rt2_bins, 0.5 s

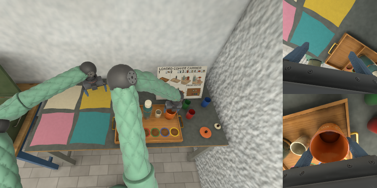R 529 -639 923, 0 0 -100, -31 -95 0, 85. L 737 -146 1127, 0 0 -100, 0 -100 0, 110. Base. Camera 120 -213 1902, 53 -22 -82, -34 -94 3

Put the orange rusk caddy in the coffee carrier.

0 128 128 130 128 128 128 22 128 128 128 128 128 128 0 128 128 128
